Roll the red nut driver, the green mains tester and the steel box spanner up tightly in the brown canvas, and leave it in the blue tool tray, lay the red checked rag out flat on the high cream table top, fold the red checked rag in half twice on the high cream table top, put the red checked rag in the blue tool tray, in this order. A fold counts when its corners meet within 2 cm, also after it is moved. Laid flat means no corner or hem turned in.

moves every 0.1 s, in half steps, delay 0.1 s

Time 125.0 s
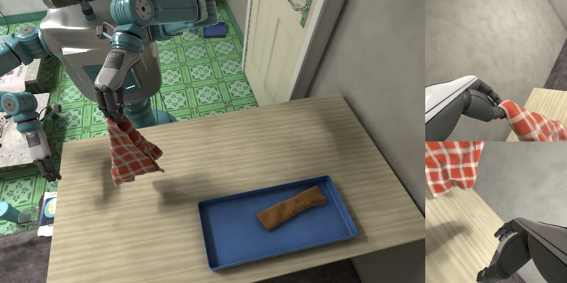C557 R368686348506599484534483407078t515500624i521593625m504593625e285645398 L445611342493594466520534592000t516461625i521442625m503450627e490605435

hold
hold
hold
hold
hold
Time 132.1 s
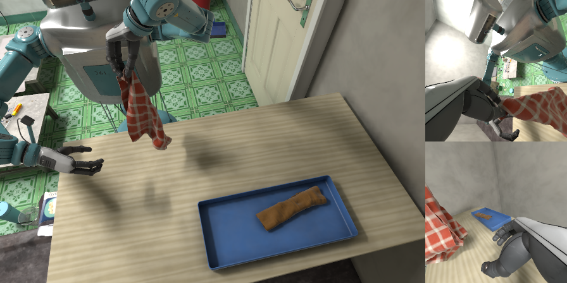C557 R406667347554565554571500430050t515515625i521580625m504580625e312655386 L442611377483593467589500454000t516460625i521442625m503450627e486612427

hold
hold
hold
hold
hold
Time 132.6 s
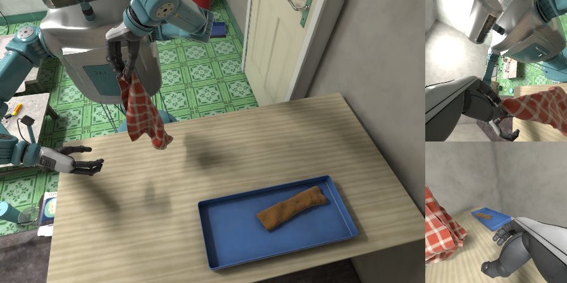C557 R406667347554565554571500430050t515515625i521580625m504580625e312655386 L442611377483593467589500454000t516460625i521442625m503450627e486612427

hold
hold
hold
hold
hold
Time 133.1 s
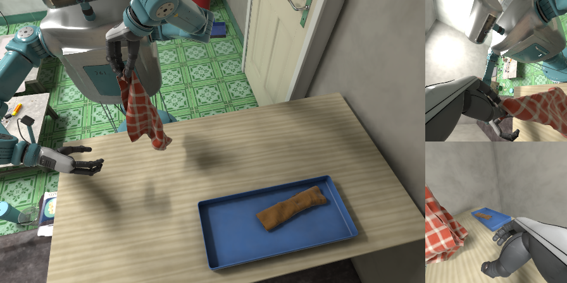C557 R406667347554565554571500430050t515515625i521580625m504580625e312655386 L442611377483593467589500454000t516460625i521442625m503450627e486612427

hold
hold
hold
hold
hold
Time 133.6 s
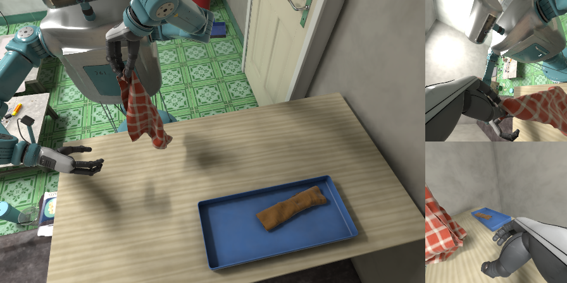C557 R406667347554565554571500430050t515515625i521580625m504580625e312655386 L442611377483593467589500454000t516460625i521442625m503450627e486612427

hold
hold
hold
hold
hold
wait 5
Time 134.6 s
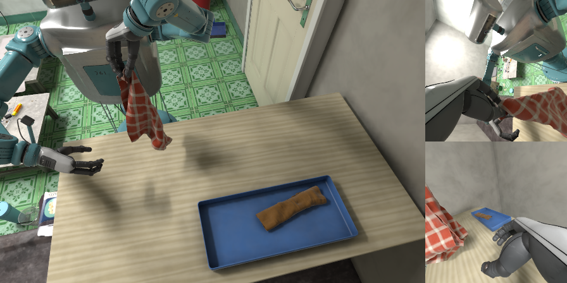C557 R406667347554565554571500430050t515515625i521580625m504580625e312655386 L442611377483593467589500454000t516460625i521442625m503450627e486612427

hold
hold
R511500517500496500500t500505500i500495500m500494500
R525502534500490500500t500511500i500489500m500489500
R534504543500488500500t500512500i500488500m500488500 L500500500
R534502543500488500500t500501500i500499500m500499500
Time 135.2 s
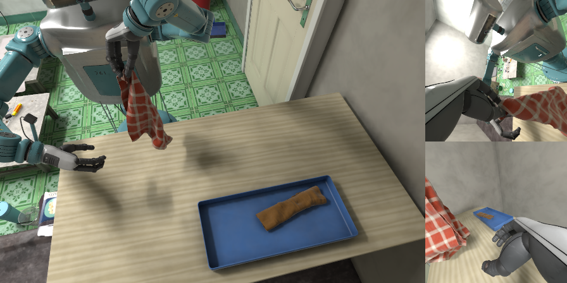C557 R408667350552565556573500432041t515519625i521575625m504574626e313655386 L442611377483593467589500454000t516460625i521442625m503450627e486612427

R532502542500488500500t500505499i500497499m500498499
R534502543500486500500t500503500i500496500m500497500
R534502543500488500500t500503500i500498500m500498500e517498498
R530502538501490498500t501505499i500496500m500497500e513496498
R517500524501492498500t500500499i500501500m500499500e510498498
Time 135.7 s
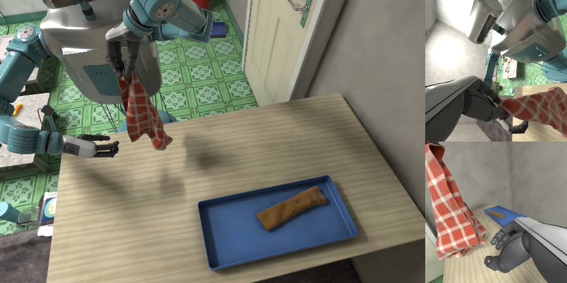C557 R417668362545565561581500441025t515527624i521567625m504567625e317656385 L442611377483593467589500454000t516460625i521442625m503450627e486612427

R506500510t500503499i500498499
Rt500499501i500499500m500499500
Rt500501500
Rt500505499i500497500m500498499
Rt500499500i500500501m500499500
hold
R505500503t500497501i500501500m500501500
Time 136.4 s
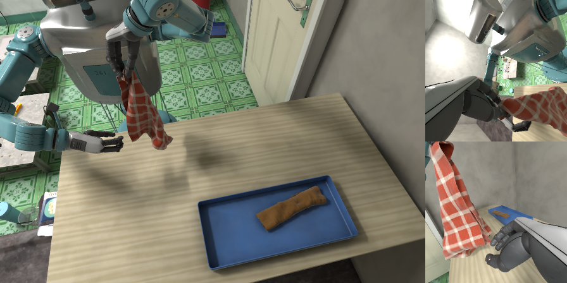C557 R419668365543564563583500444020t515530624i521565626m504565625e318656385 L442611377483593467589500454000t516460625i521442625m503450627e486612427

R515502506m500501500
R523502508
R527502509
R527500509
R526502511
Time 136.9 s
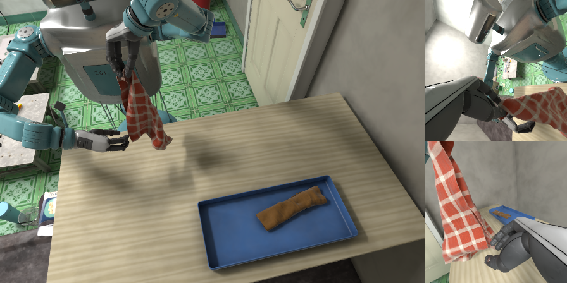C557 R424669367543564563583500444022t515528624i521565625m504566625e321656385 L442611377483593467589500454000t516460625i521442625m503450627e486612427

R523502512
R522500514
R518498518
R512500524
R506500519
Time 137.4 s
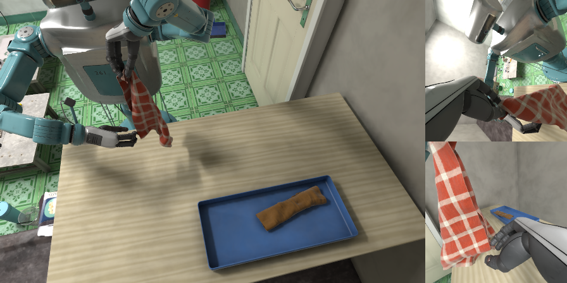C557 R429669371543564563583500444022t515528624i521565625m504566625e325655385 L442611377483593467589500454000t516460625i521442625m503450627e486612427

R502500510
hold
hold
hold
hold
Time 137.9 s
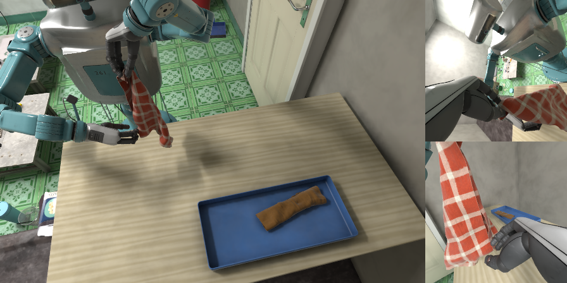C557 R429669373543564563583500444022t515528624i521565625m504566625e324655385 L442611377483593467589500454000t516460625i521442625m503450627e486612427

hold
hold
hold
hold
hold
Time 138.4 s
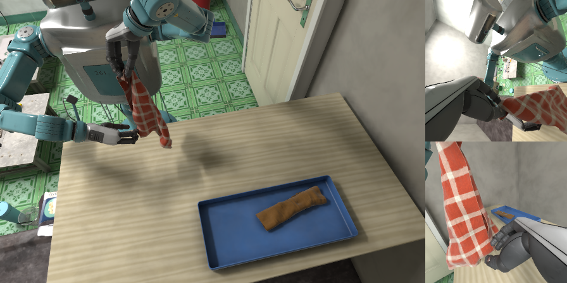C557 R429669373543564563583500444022t515528624i521565625m504566625e324656385 L442611377483593467589500454000t516460625i521442625m503450627e486612427

hold
hold
hold
hold
hold
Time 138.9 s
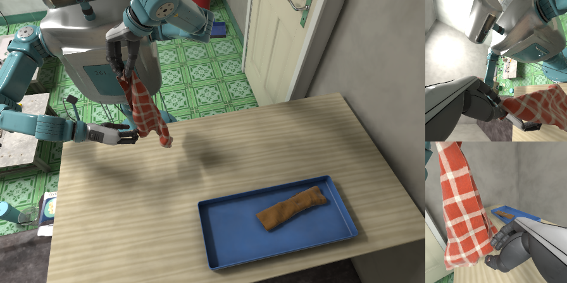C557 R429669373543564563583500444022t515528624i521565625m504566625e324656385 L442611377483593467589500454000t516460625i521442625m503450627e486612427

hold
hold
R493500487500506500500t500498500i500502500m500502500
R485500476500510500500t500496500i500504500m500504500
R481500472500512500500
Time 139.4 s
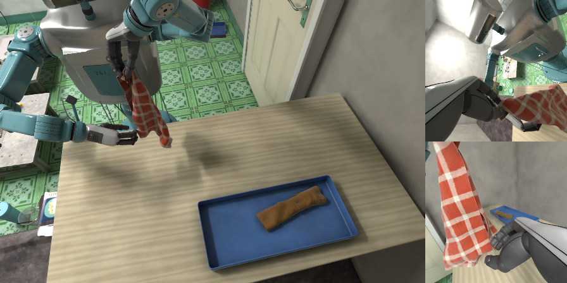C557 R429669371545564562581500442024t515527624i521566625m504567625e324655385 L442611377483593467589500454000t516460625i521442625m503450627e486612427

R481500472500512500500
R484500471500512500500
R482500470500512500500
R481500472500512500500
R483500476500512500500
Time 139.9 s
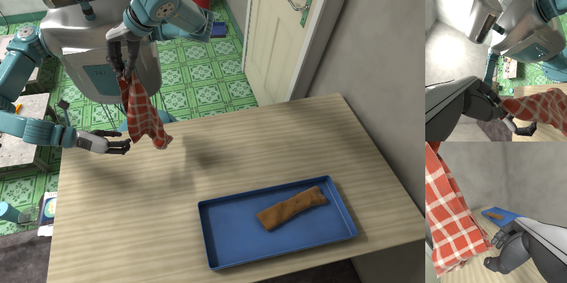C557 R424669363551564557575500433030t515524624i521569625m504569625e319655385 L442611377483593467589500454000t516460625i521442625m503450627e486612427

R490500484
R497500494
hold
hold
R500500500
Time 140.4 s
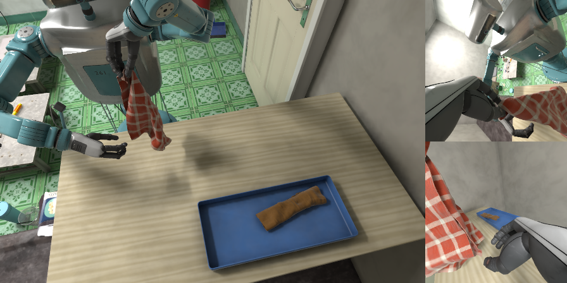C557 R422669360554564555572500430030t515524624i521569625m504569625e317655385 L442611377483593467589500454000t516460625i521442625m503450627e486612427

hold
hold
hold
hold
hold
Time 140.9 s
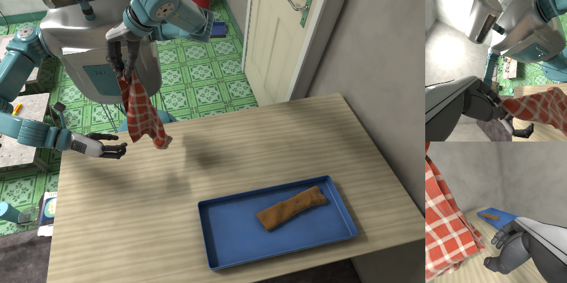C557 R422669360554564555572500430030t515524624i521569625m504569625e317655385 L442611377483593467589500454000t516460625i521442625m503450627e486612427

hold
hold
hold
hold
hold
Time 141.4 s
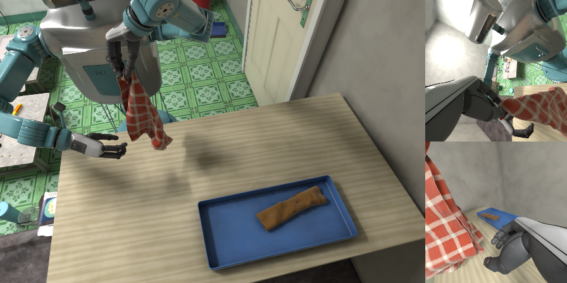C557 R422669360554564555572500430030t515524624i521569625m504569625e317655385 L442611377483593467589500454000t516460625i521442625m503450627e486612427

hold
R505506503507492495500
R511512506515482490500
R513516505519476485500
R514514507519476485500
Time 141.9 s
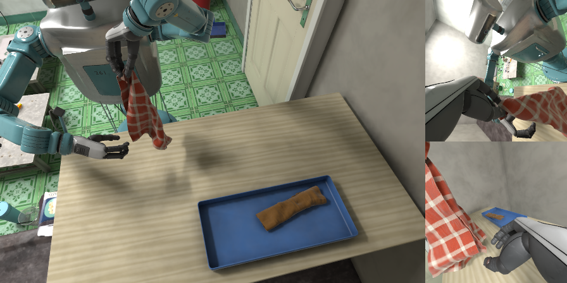C557 R424670361552558563577501436030t515524624i521569625m504569625e320658385 L442611377483593467589500454000t516460625i521442625m503450627e486612427

R512512511515482488500
R510506515509488491500
R508502515505494496500
R507502517
R504502514
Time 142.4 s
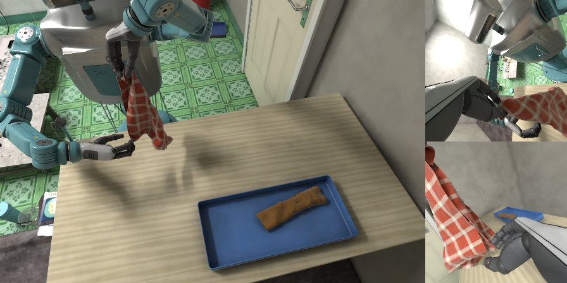C557 R426671365548547575584500446030t515524624i521569625m504569625e328664386 L442611377483593467589500454000t516460625i521442625m503450627e486612427

R502500505
hold
Rt500504500i500498500m500498500
R500500500t500506500i500496500m500496500
Ri500496500m500496500
Rt500505500i500496500m500496500
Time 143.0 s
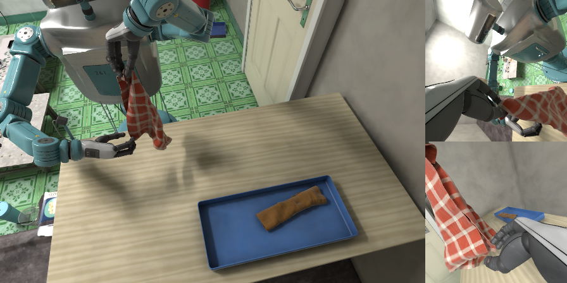C557 R427672366548547574584500446025t515527624i521567625m504568625e327664386 L442611377483593467589500454000t516460625i521442625m503450627e486612427

Rt500504500i500496500m500496500
Rt500504500i500496500m500496500
Rt500504500i500496500m500495500
Rt500504500i500496500m500495500
Rt500504500i500495500m500495500
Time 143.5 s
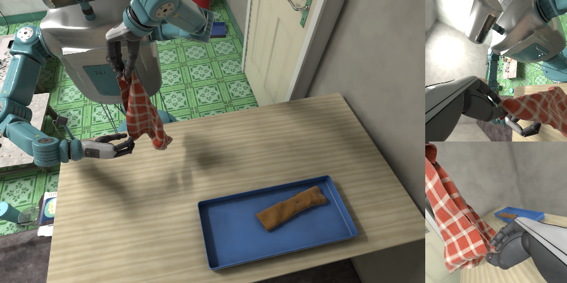C557 R427672366548547574584500446012t515534624i521561625m504561625e327664386 L442611377483593467589500454000t516460625i521442625m503450627e486612427

Rt500504500i500495500m500495500
Rt500504500i500495500m500495500
Rt500504500i500495500m500495500
Rt500505500i500495500m500495500
Rt499505500i500495500m500495500
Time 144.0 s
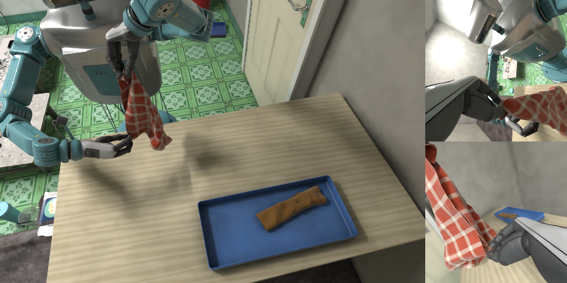C557 R427672366548547574584500446000t516540625i521554626m504553625e327664386 L442611377483593467589500454000t516460625i521442625m503450627e486612427

Rt500506500i500494499m500495500
Rm500496500
Rt501505498i499495498m500498499
Rt501513496i498490496m500495498
Rt502519494i498487495m500493497
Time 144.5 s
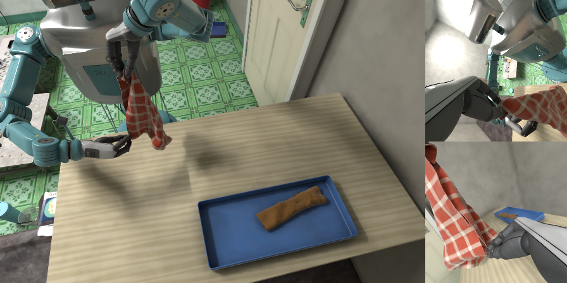C557 R427672366548547574584500446000t515542626i522551626m504549626e327664386 L442611377483593467589500454000t516460625i521442625m503450627e486612427

Rt502519494i498487495
Rm501494497
Ri499487495
Rt503519493
hold
